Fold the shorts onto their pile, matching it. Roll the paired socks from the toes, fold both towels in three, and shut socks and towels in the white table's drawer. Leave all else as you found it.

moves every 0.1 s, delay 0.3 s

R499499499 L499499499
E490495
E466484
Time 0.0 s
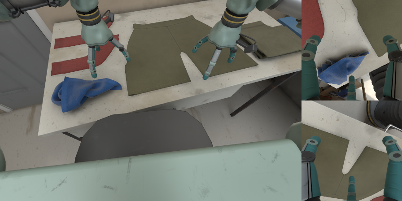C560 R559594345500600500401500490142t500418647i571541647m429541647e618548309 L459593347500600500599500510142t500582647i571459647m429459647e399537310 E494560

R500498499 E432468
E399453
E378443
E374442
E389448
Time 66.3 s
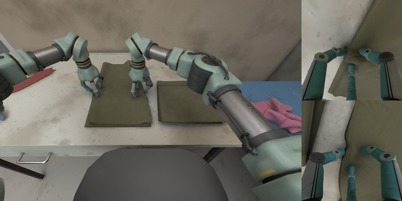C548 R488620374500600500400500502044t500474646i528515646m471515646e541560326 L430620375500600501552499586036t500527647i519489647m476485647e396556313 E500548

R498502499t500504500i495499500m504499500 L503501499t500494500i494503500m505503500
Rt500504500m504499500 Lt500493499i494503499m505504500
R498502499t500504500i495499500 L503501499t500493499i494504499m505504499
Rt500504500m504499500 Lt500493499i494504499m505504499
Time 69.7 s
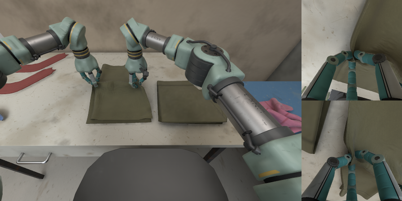C548 R486607373500600500400500502005t500499646i513507646m486508645e539552325 L433607374500600501551499586005t500513645i505499647m488494646e397548313 E500548

R502467499507500500500 L501467499507500500500
R502466499508500500500 L500466499508500500500
R502465499508500500500 L501465499508500500500
R502465499509500500500 L501465499509499500500
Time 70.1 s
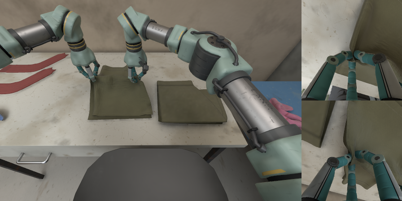C548 R486597374500600507400500502005t500499646i513507646m486508645e541545325 L433597375500600507552494586005t500513645i505499647m488494646e395542311 E500548

R501465499509500500500 L501465500509500500500
R501466499510500500500 L500465500510500500500
R501466500510500500500 L501465500510500500500
R502467500510500500500 L501467500510500500500
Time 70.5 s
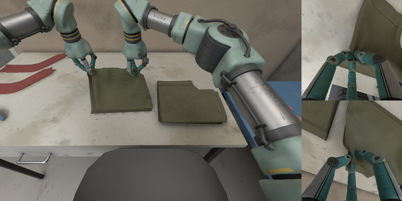C548 R486587374500599516400500502005t500499646i513507646m486508645e544538325 L433587375500599516551486585005t500513645i505499647m488494646e393538308 E500548

R502468500509500500500e503487497 L501468500509500500500
R502470500509500500500 L501470500509500500500
R503471500509500500500 L502470501509500500500
R504471501510500500500 L503471501510500500500
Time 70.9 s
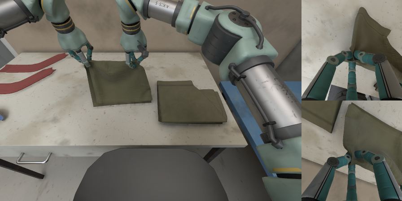C548 R487577375501597526400500502005t500499646i513507646m486508645e546533324 L433577376501597526551478583005t500513645i505499647m488494646e391534305 E500548

R505470502510500500500 L505470502510500500500
R506470503511500500500 L506469503511500501500
R507471503511500500500 L507470503511500501500
R508472503511500500500 L508471503511500500500
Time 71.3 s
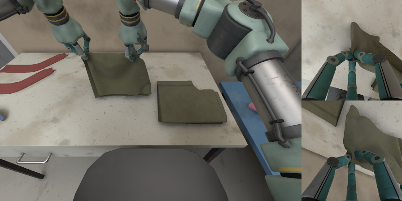C548 R487569376501594535400500502005t500499646i513507646m486508645e548528323 L433568377501594535551469580005t500513645i505499647m488494646e389531303 E500548

R509474503511500500500 L508474503511500500500m532517474
R509476503510500500500 L508476503510500500500
R507480502508500500500 L507480503508500500500
R506485502506500500500 L506484502507500500500
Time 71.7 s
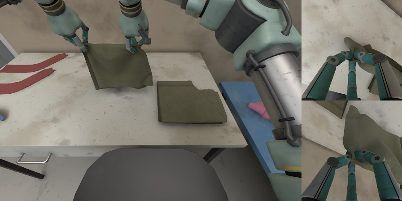C548 R489560378501589546400500502005t500499646i512507646m486508645e551524321 L435560379501589546551461576005t500513645i505499647m489494646e389528302 E500548

R504490501504500500500 L504489501
hold
hold
hold
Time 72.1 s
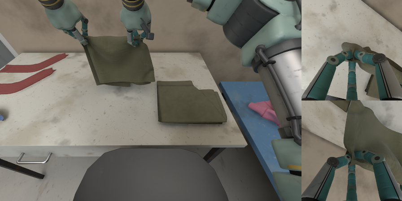C548 R491555379501585552400500502005t500499646i512507646m486508645e553522321 L437555380501585552551455573005t500513645i505499647m489494646e389527302 E500548

hold
hold
hold
R501497498
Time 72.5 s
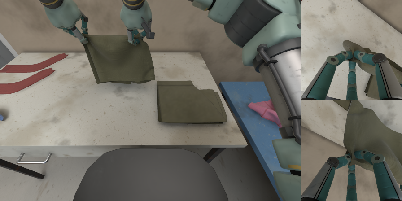C548 R491555379501585553400500502005t500499646i512507646m486508645e553521320 L437554380501585553551454572005t500513645i505499647m489494646e389527302 E500548

hold
hold
hold
R502498499
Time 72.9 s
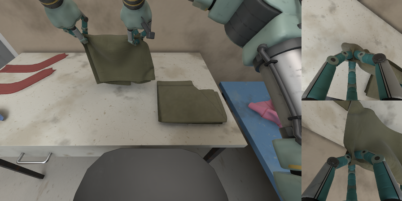C548 R491555379501585553400500502005t500499646i512507646m486508645e553521320 L437554380501585553551454572005t500513645i505499647m489494646e389527302 E500548

hold
hold
hold
hold
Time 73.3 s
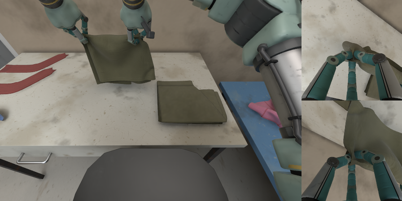C548 R491555379501585553400500502005t500499646i512507646m486508645e553521320 L437554380501585553551454572005t500513645i505499647m489494646e389527302 E500548

hold
hold
hold
hold
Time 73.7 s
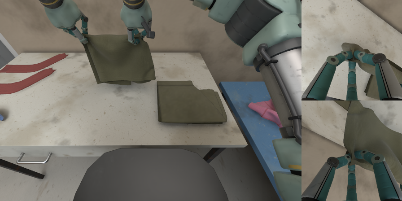C548 R491555379501585553400500502005t500499646i512507646m486508645e553521320 L437554380501585553551454572005t500513645i505499647m489494646e389527302 E500548

hold
hold
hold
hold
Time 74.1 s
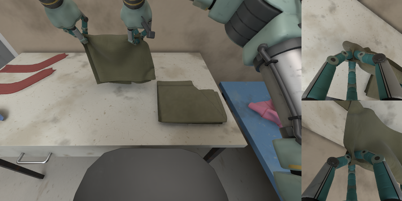C548 R491555379501585553400500502005t500499646i512507646m486508645e553521320 L437554380501585553551454572005t500513645i505499647m489494646e389527302 E500548

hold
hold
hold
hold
